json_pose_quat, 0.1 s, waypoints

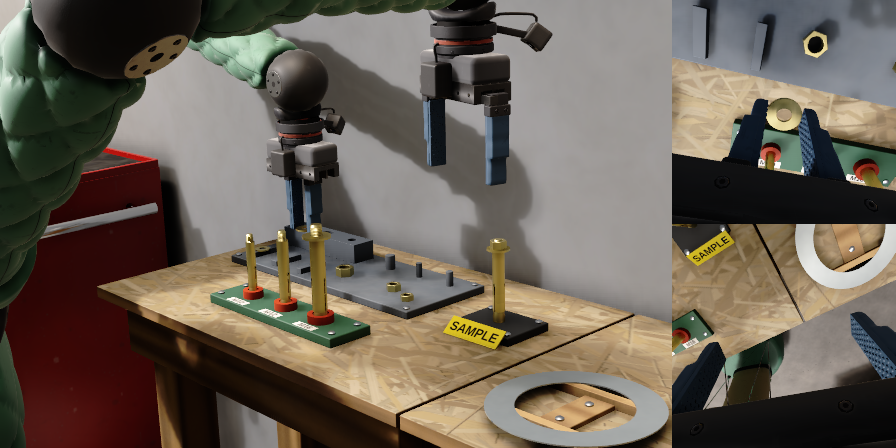R 620 -418 250, 0 0 -100, 0 -100 0, 110. L 616 15 89, 0 0 -100, 25 -97 0, 29. Camera -20 -1440 506, 41 87 -26, 90 -44 -5
{"right": {"position": [0.620, -0.418, 0.250], "rotation": [0.001, -1.000, 0.000, 0.001], "gripper": 0.110}, "left": {"position": [0.616, 0.015, 0.089], "rotation": [0.001, -0.992, -0.127, -0.002], "gripper": 0.029}}

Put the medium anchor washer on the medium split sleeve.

{"right": {"rotation": [0.000, -1.000, 0.000, 0.001]}, "left": {"position": [0.576, -0.036, 0.125], "rotation": [0.001, -0.992, -0.129, 0.000], "gripper": 0.000}}
